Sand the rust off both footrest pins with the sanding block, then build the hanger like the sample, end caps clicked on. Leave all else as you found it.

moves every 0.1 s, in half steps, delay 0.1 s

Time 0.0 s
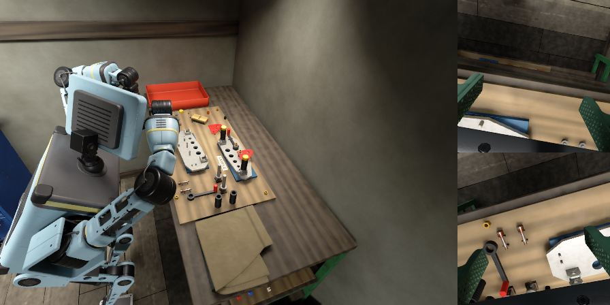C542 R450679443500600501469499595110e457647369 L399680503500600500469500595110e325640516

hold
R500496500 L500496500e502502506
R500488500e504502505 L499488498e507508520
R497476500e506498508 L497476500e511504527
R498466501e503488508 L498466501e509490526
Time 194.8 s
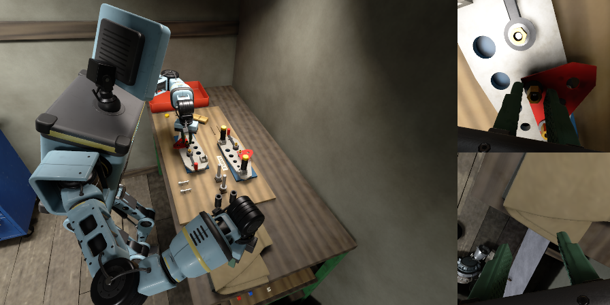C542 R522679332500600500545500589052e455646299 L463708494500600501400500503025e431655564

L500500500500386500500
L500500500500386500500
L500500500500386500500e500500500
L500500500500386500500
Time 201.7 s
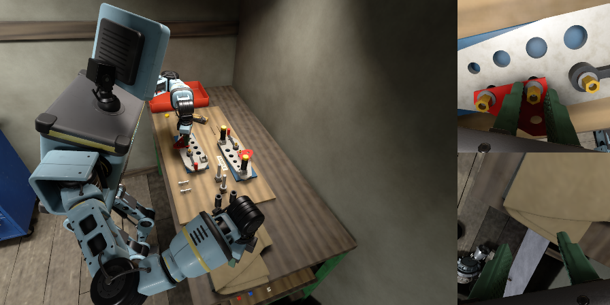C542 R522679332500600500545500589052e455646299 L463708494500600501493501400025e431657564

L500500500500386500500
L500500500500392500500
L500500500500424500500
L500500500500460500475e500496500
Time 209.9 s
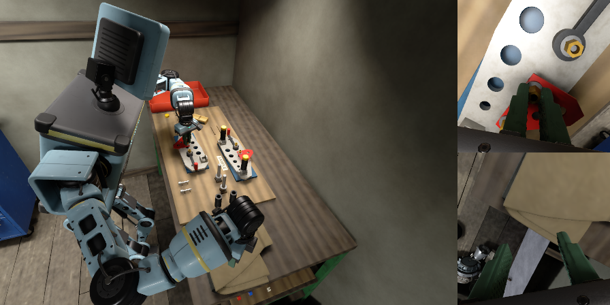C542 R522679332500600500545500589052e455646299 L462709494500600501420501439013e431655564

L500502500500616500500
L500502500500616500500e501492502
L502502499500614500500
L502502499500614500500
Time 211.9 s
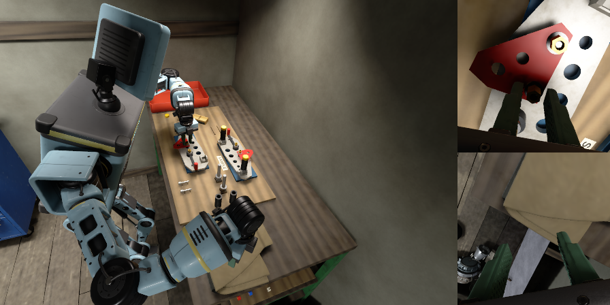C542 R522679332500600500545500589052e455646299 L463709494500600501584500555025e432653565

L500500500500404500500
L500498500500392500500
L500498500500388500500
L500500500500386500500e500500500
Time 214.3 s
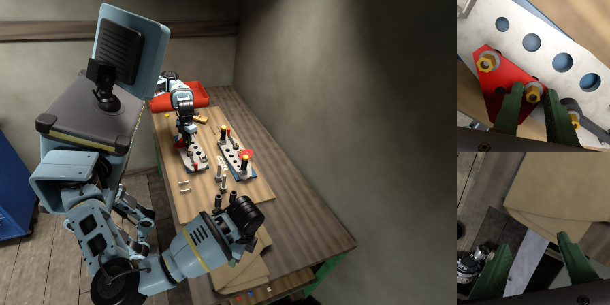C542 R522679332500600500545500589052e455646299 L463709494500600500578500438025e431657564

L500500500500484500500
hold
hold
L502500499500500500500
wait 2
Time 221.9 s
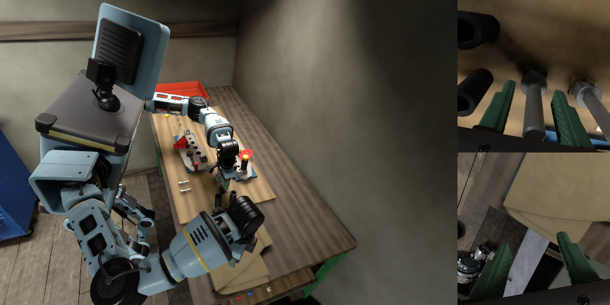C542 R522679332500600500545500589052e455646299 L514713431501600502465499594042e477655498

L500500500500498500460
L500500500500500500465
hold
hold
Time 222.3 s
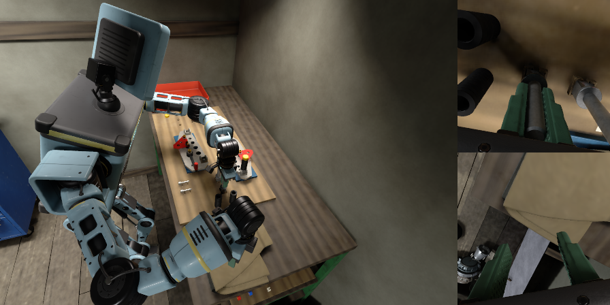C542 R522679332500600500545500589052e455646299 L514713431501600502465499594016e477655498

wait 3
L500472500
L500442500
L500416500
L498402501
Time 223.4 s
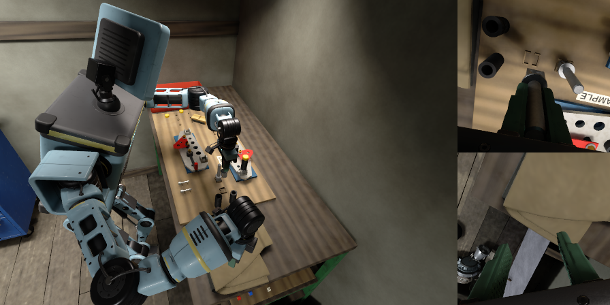C542 R522680332500600500545500589052e455646299 L512685432501600502464499593015e477641500

L448490583
L446510587
L443522586
L443526586501498502500
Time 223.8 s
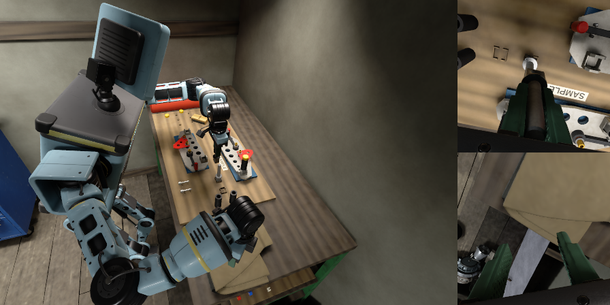C542 R522679332500600500545500589052e455646299 L502681449502600501464499593015e472641519

L446534584
L450540576e452520579
L463546554e462520556
L481544527e477520530
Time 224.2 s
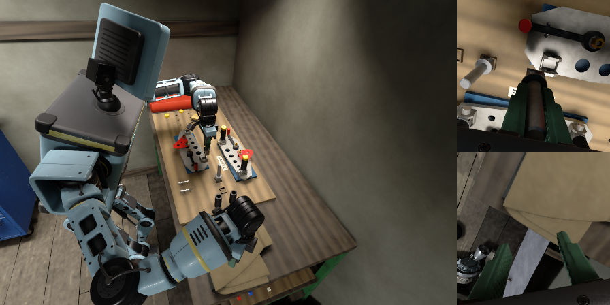C542 R522679332500600500545500589052e455646299 L491687465501600501463499593015e463645538

L493532510
L498514504
hold
hold
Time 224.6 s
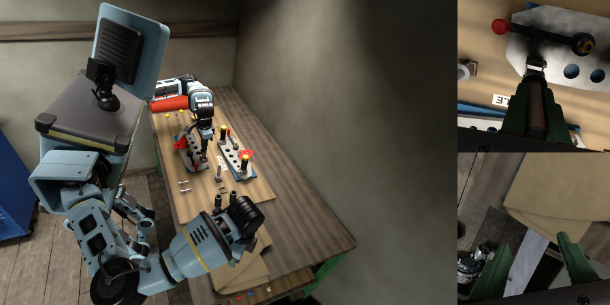C542 R522680332500600500545500589052e455646299 L487695471501600502463499593015e459648542

hold
hold
L503500500
L503502500
L501508502
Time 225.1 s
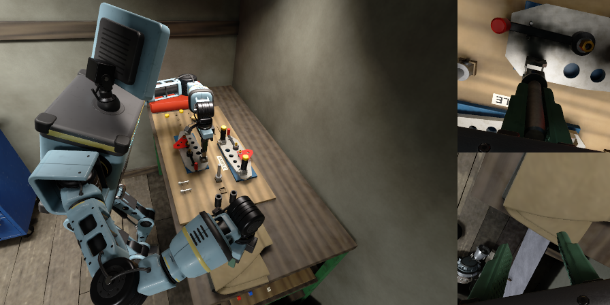C542 R522679332500600500545500589052e455646299 L487695471501600502463499593015e459648542

L500512500
L500512500
L500512500
hold
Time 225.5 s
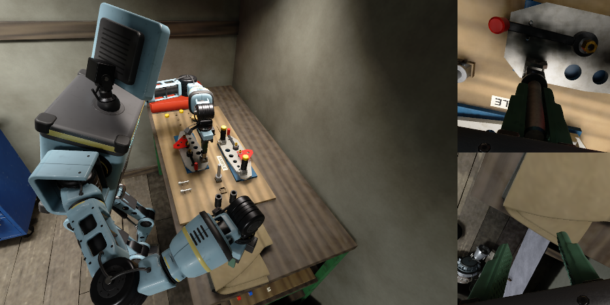C542 R522679332500600500545500589052e455646299 L487698471501600502463499593015e459650542

hold
hold
L500506500
L500514500
L500520500
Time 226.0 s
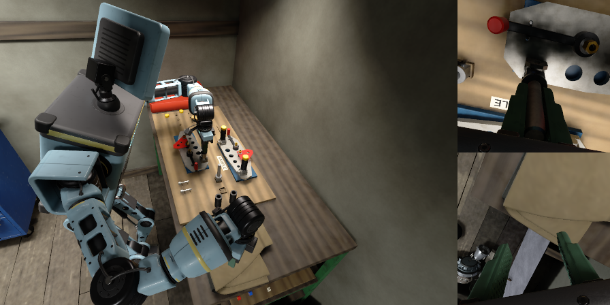C542 R522679332500600500545500589052e455646299 L487699471501600501463499593015e459650542

L500522500
L500520500
L500514500
L500508500
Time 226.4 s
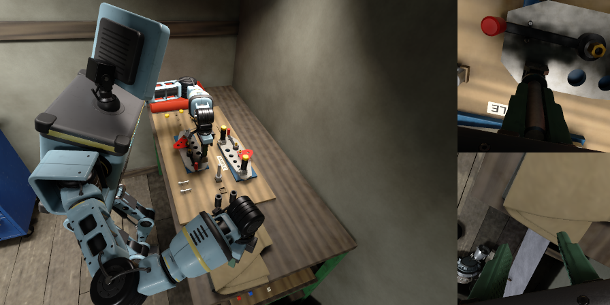C542 R522679332500600500545500589052e455646299 L487704471501600502463499593015e459653542

hold
hold
L500500500500498500519
hold
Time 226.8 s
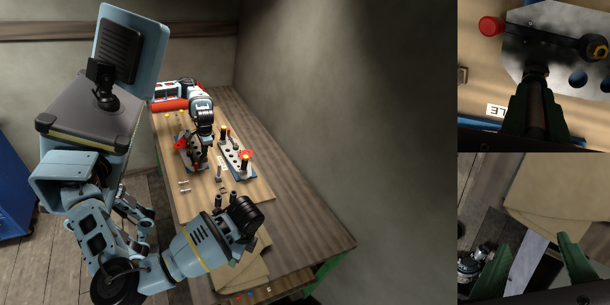C542 R522679332500600500545500589052e455646299 L487705471501600501463499593015e459653542

hold
hold
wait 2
L500472500
L500442500
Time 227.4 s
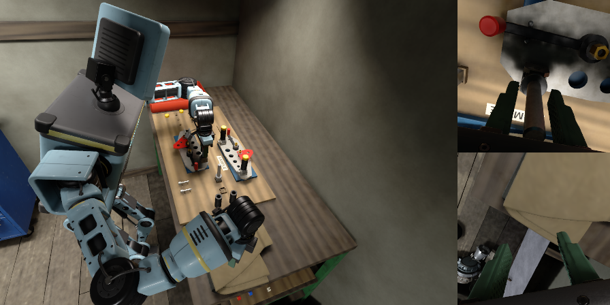C542 R522679332500600500545500589052e455646299 L487705471501600501462499593034e459653542

L500418500
L499406498498494501500
L496410491498462501500e509450488
L490430480498428504491e509448486
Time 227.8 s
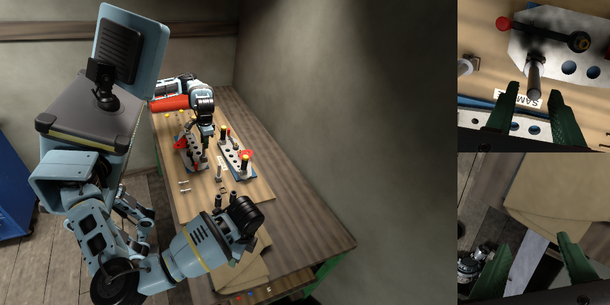C542 R522679332500600500545500589052e455646299 L487691471501600501462499592034e460646542

L482464461498412504500e511446479
L478496444497406502500e515460471
L475520441497404502500e520488467
L478532444494406502500e520502467
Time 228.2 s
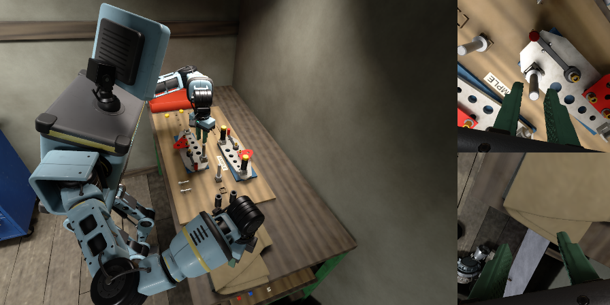C542 R522679332500600500545500589052e455646299 L484679465499600499419500559025e462635537

L479542446494404502500e520508470
L479540446494404499500
L477540447496406498500
L478538449496408498500
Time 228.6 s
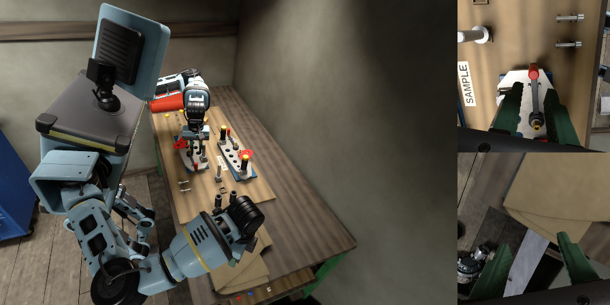C542 R522679332500600500545500589052e455646299 L479686452501600496400501490025e467636530

L481538449496410498500
L482538451496410498500
L481538452498408497500
L479538453498408497500
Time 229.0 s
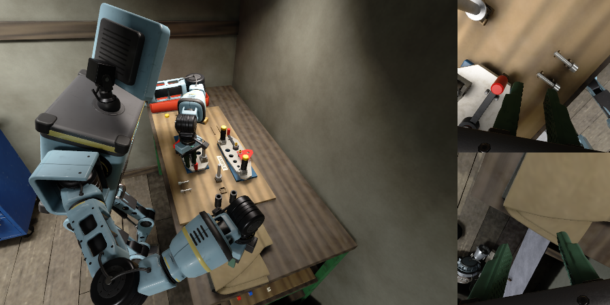C542 R522679332500600500545500589052e455646299 L474696439508600496436502423025e472638519

L479540453496408495500
L481542452499406496500e517516427
L484544462500416497500
L488540474500434497500
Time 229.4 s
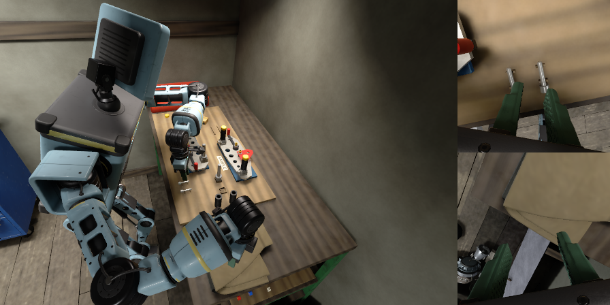C542 R522679332500600500545500589052e455646299 L470704430513599500492501400025e476642504

L492528486500458497500
L498514494499480498500
hold
L501500502500500500500
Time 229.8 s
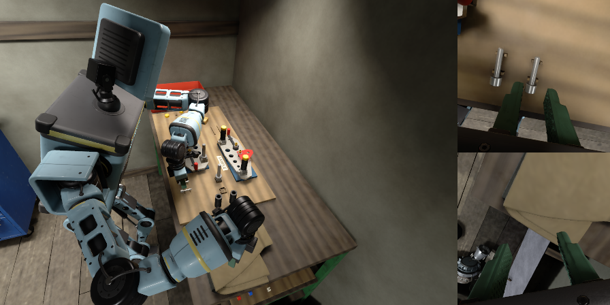C542 R522679332500600500545500589052e455646299 L468711425514599506535501406025e477646496

hold
hold
L493508498500500500513
L486516495
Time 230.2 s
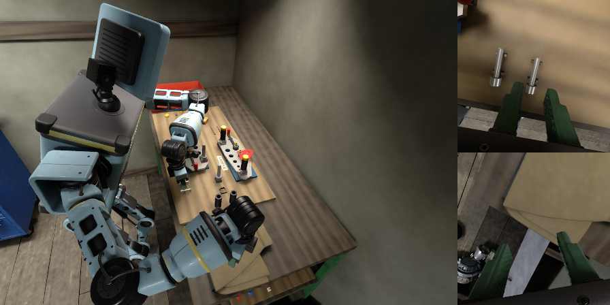C542 R522679332500600500545500589052e455646299 L468711425514599506535501406025e477646496

L484526495
L486532495
L492536496500502500500
L498534497
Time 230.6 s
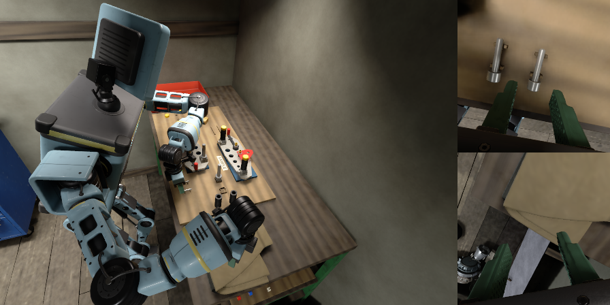C542 R522679332500600500545500589052e455646299 L465718424514599506535501406038e477649494

L500528500
L498520501
hold
hold
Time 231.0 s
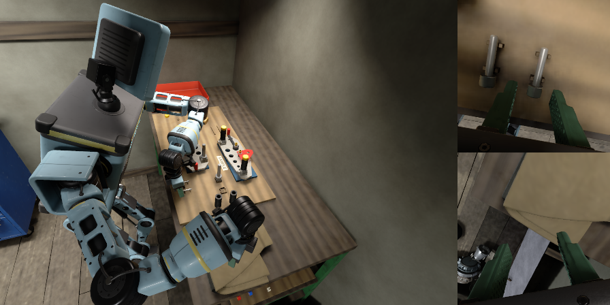C542 R522679332500600500545500589052e455646299 L465723424514599506535501406038e477653494

L502500499500500500462
hold
hold
hold
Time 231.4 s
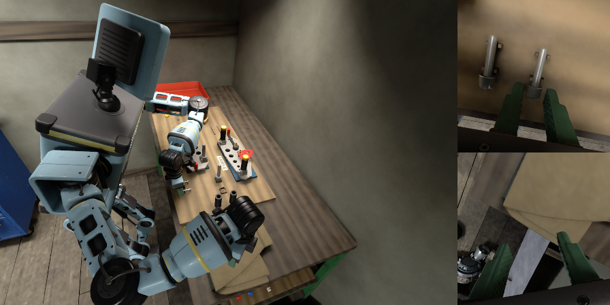C542 R522679332500600500545500589052e455646299 L465723424514599506535501406024e477653494

hold
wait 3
L501474502500504500500
L505448506500514500500
L516438521500546500500e499450538
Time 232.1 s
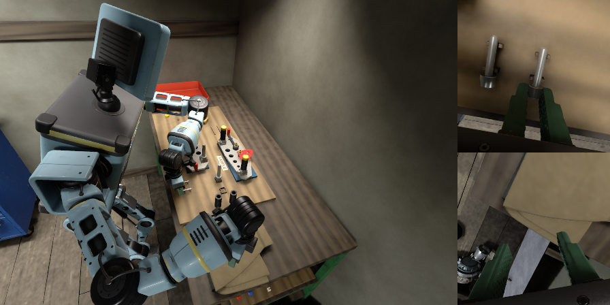C542 R522680332500600500545500589052e455646299 L465721424514599506534501406015e477652494

L529440538500576500500e493446563
L539448548500586500500e486456581
L539458551500584500500e480468583
L539460551500582500500
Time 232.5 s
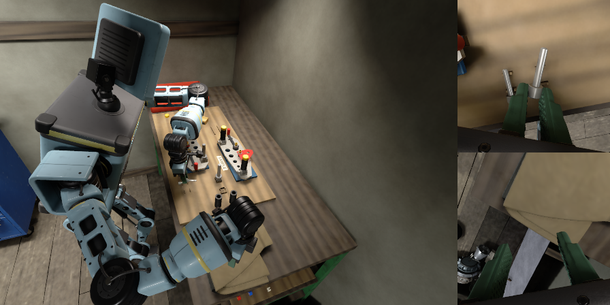C542 R522679332500600500545500589052e455646299 L471708431515599499486501401015e476642507

L539462551500582500500
L540464552502582499500
L539464551502580499500
L537464552500580500500
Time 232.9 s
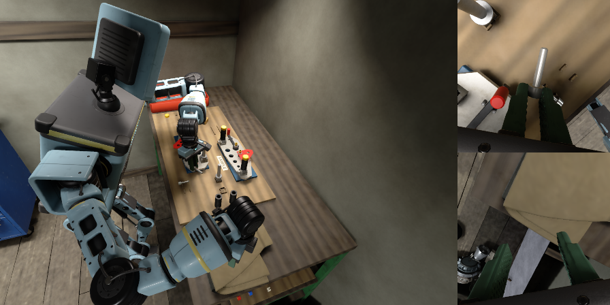C542 R522680332500600500545500589052e455646299 L479699442511599491431501428015e470638524

L538466554500580500500e472490546
L538468554500580500500
L540470555500582500500
L541476557502582499500
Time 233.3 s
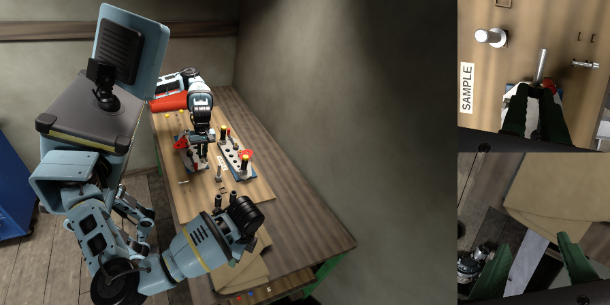C542 R522680332500600500545500589052e455646299 L487693453504599488404501473015e464636535

L542488558502582499500e489522518
L542502561502584499500e492532516
L541520560500586500500
L537544555500590500500
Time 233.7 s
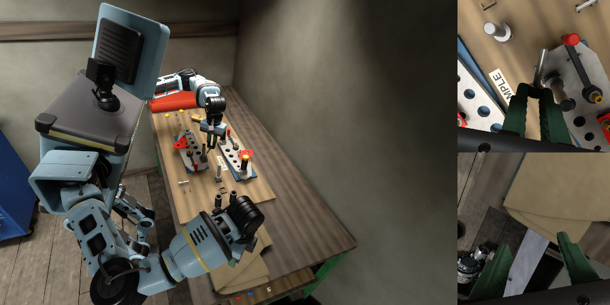C542 R522679332500600500545500589052e455646299 L496689466496599488406500534015e461641540

L530564543502586499500
L519582528502576499500
L509582516500556500500
L503568508499528498500
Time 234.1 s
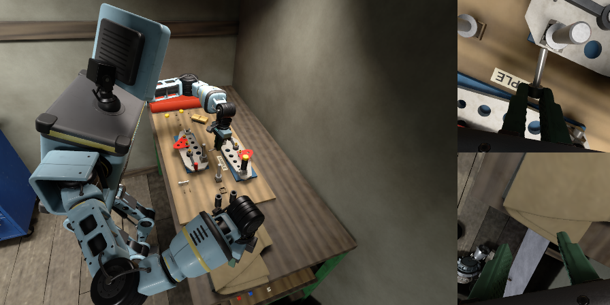C542 R522679332500600500545500589052e455646299 L503702477488599495452499588015e461649540

L502548503e499514498
L501524502
L502508499
hold
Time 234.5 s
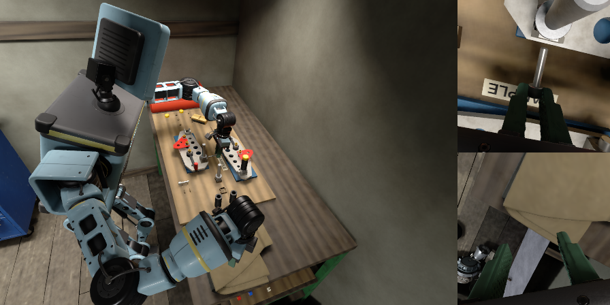C542 R522679332500600500545500589052e455646299 L504713478488599496463499593015e461653540

hold
hold
L497498500
L494498499500502500500
L493498498
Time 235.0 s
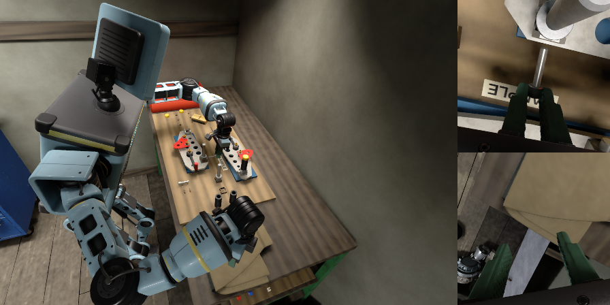C542 R522679332500600500545500589052e455646299 L504714478488599496463499593015e461653540

L492500496
L492500496
L493500498
hold
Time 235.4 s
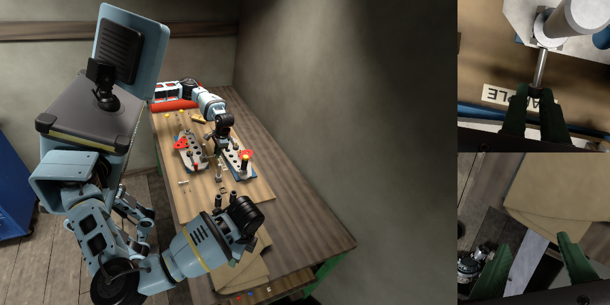C542 R522679332500600500545500589052e455646299 L502713477488599496464499593015e461653540

hold
L499500498
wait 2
L500500500
hold
L494500499
L489500496
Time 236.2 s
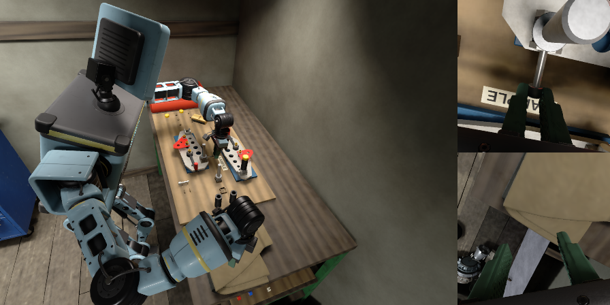C542 R522679332500600500545500589052e455646299 L501713477488599496464499593015e460653540

L482500493
L478500491
L477500490
L477500490
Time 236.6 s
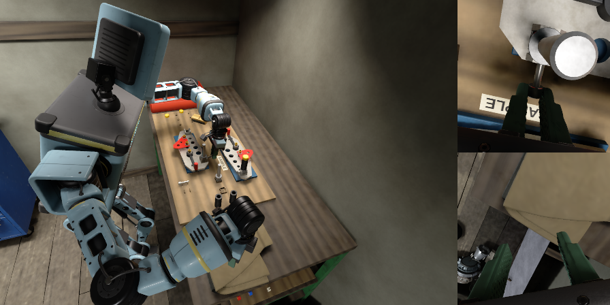C542 R522679332500600500545500589052e455646299 L498713476488599496464499593015e460653541

L481500492
L485500494
L489500496
L493500498
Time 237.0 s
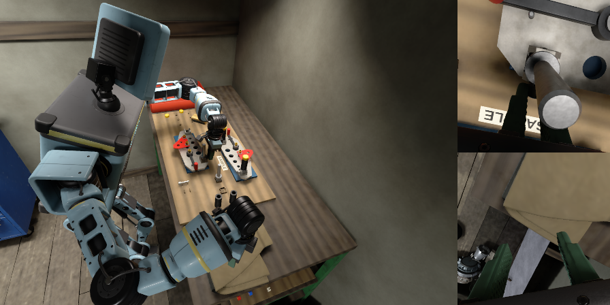C542 R522679332500600500545500589052e455646299 L494713474488599496464499593015e459654542

L496500498
hold
hold
hold
L500500500500500500516
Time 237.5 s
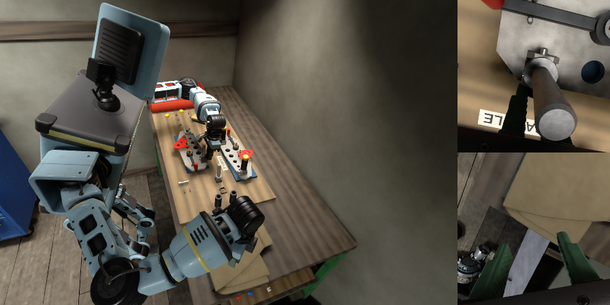C542 R522679332500600500545500589052e455646299 L493713474488599496464499593015e459654542

hold
hold
hold
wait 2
L502472499500500500522
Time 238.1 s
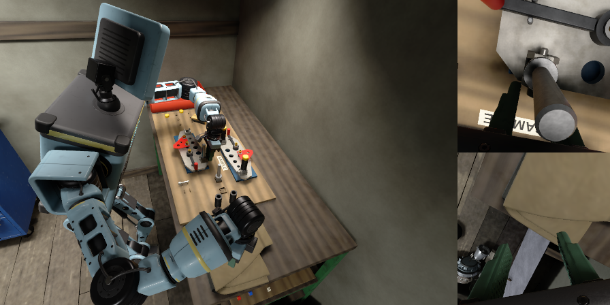C542 R522679332500600500545500589052e455646299 L493713474488599496464499593031e459654542

L502442493
L505424474502502499500
L510420450503506498500
L517434427502508496500
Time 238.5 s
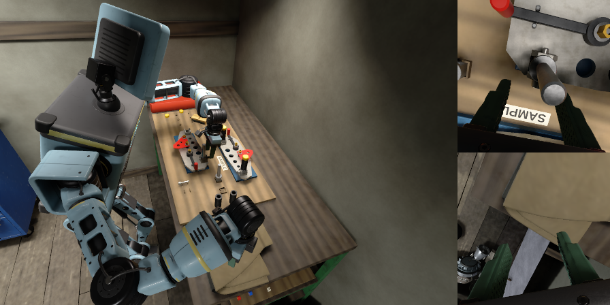C542 R522679332500600500545500589052e455646299 L493703471488599496464499593053e461649540

L521454409501506494500e545468423
L522474400501508494500
L522486397502508493500
L522494397502508493500
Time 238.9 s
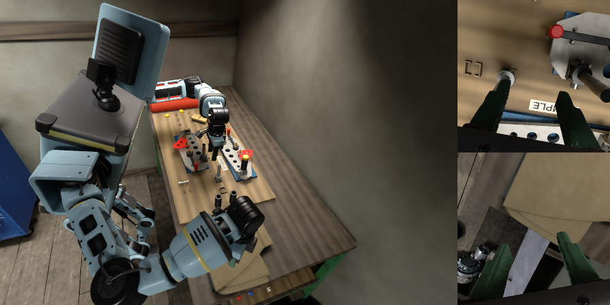C542 R522680332500600500545500589052e455646299 L498692452492600498470499595053e470642524

L523500395501508494500
L524506396501508494500
L524512396502508493500
L523526402502508493500
